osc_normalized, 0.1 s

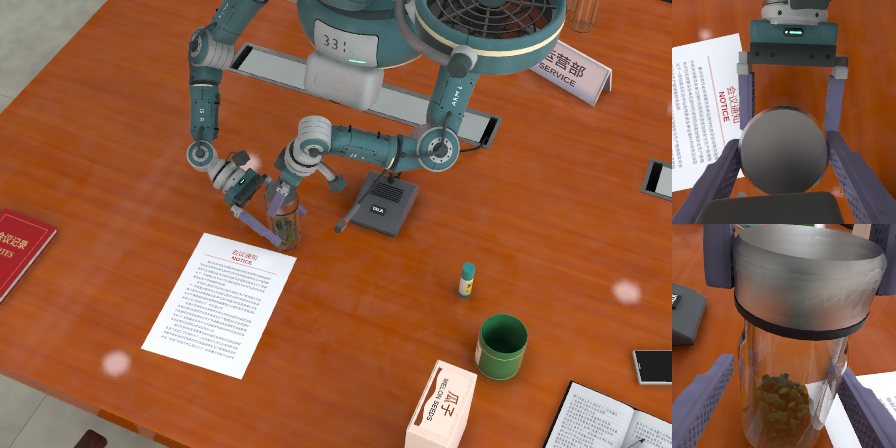R 293 -60 52, 16 92 -36, 99 -17 1, 80. L 294 -68 139, -2 -36 -93, -100 4 0, 66. Camera 1290 511 1510, -56 -26 -79, -40 91 -1

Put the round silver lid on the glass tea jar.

[0.000, 0.000, 0.000, 0.000, 0.000, 0.000, -1.00, 0.006, -0.002, 0.000, 0.003, -0.005, 0.111, -0.41]
